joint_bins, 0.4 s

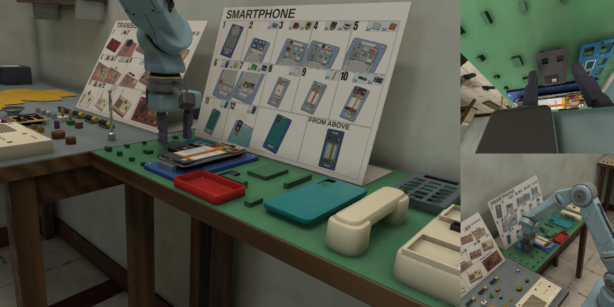R joints 20 34 29 103 -37 56 -84, 561 11 34, 0 0 -100, 100 0 0, 50. Torso joints 388. Camera 104 -597 222, 70 66 -28, 69 -72 4

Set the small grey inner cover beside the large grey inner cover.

152 111 132 146 136 125 108 95 128
